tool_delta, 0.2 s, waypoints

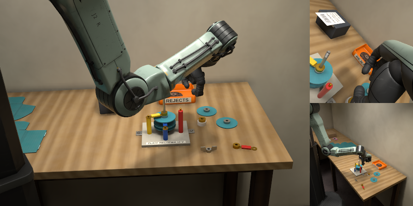R 98 533 1078, -3 100 4, -38 -5 92, 17, tips 22 31 128, 23 82 130, 8 52 89, -13 48 80. Base. Camera 1528, -2 47 88, 100 5 0

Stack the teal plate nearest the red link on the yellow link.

R458491529500498513501t500500500i500500500m500500500r500500500 B500500500
